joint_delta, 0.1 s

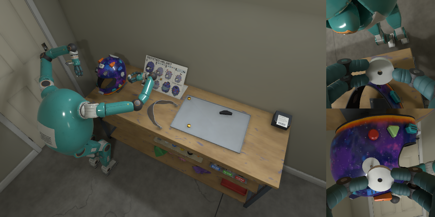R joints 75 63 -31 64 -36 93 13, 557 -212 1006, -17 95 -27, -98 -17 5, 30, tips 0 -26 130, 12 21 131, -12 22 130. L joints 108 74 -49 116 -39 98 150, 319 134 1073, -43 -30 -85, 22 88 -42, 31, tips 0 24 129, 12 -23 131, -12 -23 131. Torso joints 403. Base. Camera -420 -1156 2211, 52 33 -79, 48 -87 -5

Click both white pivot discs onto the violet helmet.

R495498500500507494512485t500515493i500489495m500488495 L463518509489491474459485t500486492i500512495m500510497
